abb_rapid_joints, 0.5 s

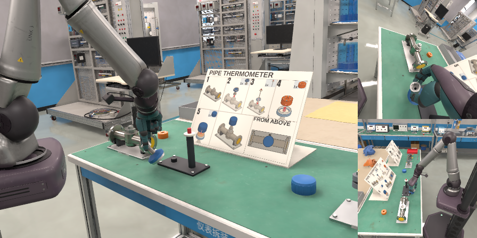R joints 22 21 20 124 49 40 -118, 398 92 887, -2 1 -100, 26 96 0, 25, tips 16 27 124, 24 67 125, 6 67 125, -10 42 56, -22 42 51. Torso joints 633. Base. Camera 190 -858 1214, 31 92 -26, 94 -34 -8
MoveAbsJ [22.0,21.1,20.0,123.9,49.3,40.3,-117.5], vmax, fine, tool0;
g_MoveTo 25.3;
Set_thumb [15.6,27.0,124.1];
Set_index [24.3,67.1,125.3];
Set_middle [6.3,67.4,125.2];
Set_ring [-9.9,42.5,55.9];
Set_little [-21.8,41.7,51.3];
Set_torso [632.6];
Set_base [0.0,0.0,0.0];

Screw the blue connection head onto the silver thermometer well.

MoveAbsJ [31.0,20.8,25.3,128.4,52.9,39.6,-150.6], vmax, fine, tool0;
g_MoveTo 10.2;
Set_thumb [17.4,45.8,118.2];
Set_index [22.6,57.4,122.9];
Set_middle [6.0,59.1,122.1];
Set_ring [-10.0,42.8,55.7];
Set_little [-21.4,41.7,51.3];
Set_base [-0.1,0.1,0.0];
